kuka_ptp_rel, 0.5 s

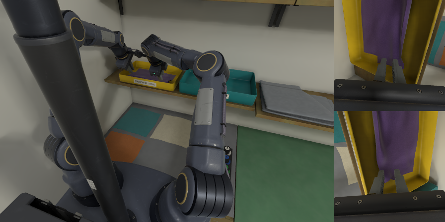R joints -21 62 41 57 -75 73 -28, 620 112 394, 51 0 -86, 86 0 51, 22. L joints -17 31 -31 80 2 40 -102, 630 295 394, 50 0 -86, -86 1 -50, 12. Torso joints 594. Base. Camera -167 -180 819, 74 24 -62, 32 -95 1

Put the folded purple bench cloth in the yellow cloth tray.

R: PTP_REL {A1 0.38, A2 -2.25, A3 1.02, A4 1.67, A5 -3.15, A6 -0.46, A7 1.39}
L: PTP_REL {A1 3.23, A2 6.34, A3 0.51, A4 -10.04, A5 3.05, A6 4.93, A7 -1.32}
L: GRIP(0.0)
SET_torso({t1 1.0})
